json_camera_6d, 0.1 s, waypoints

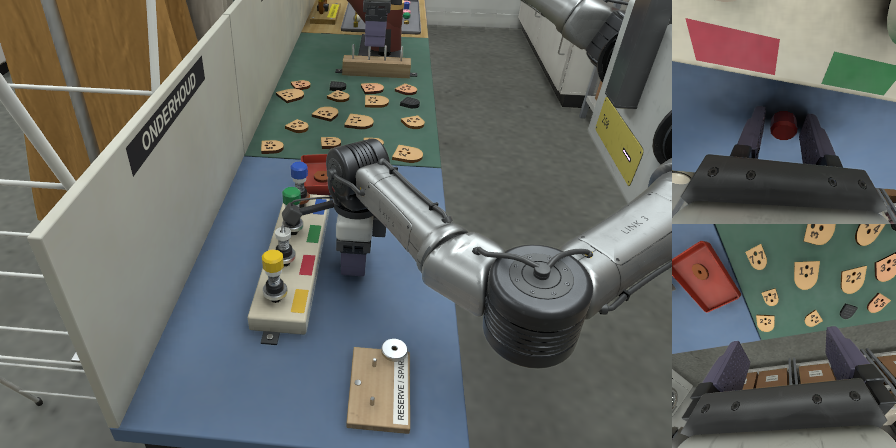R 82 -394 1116, -1 79 61, 10 -60 79, 94. L 30 55 899, -1 79 61, 10 -60 79, 44. Camera 608, 1 -79 -61
{"right": {"position": [0.082, -0.394, 1.116], "rotation": [-0.994, -0.072, 0.077, 0.105, -0.605, 0.789], "gripper": 0.094}, "left": {"position": [0.030, 0.055, 0.899], "rotation": [-0.995, -0.068, 0.071, 0.098, -0.603, 0.791], "gripper": 0.044}}

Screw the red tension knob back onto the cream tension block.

{"right": {"position": [0.082, -0.393, 1.115], "rotation": [-0.994, -0.072, 0.077, 0.105, -0.605, 0.790], "gripper": 0.094}, "left": {"position": [0.030, 0.056, 0.900], "rotation": [-0.995, -0.067, 0.072, 0.098, -0.603, 0.792], "gripper": 0.004}}
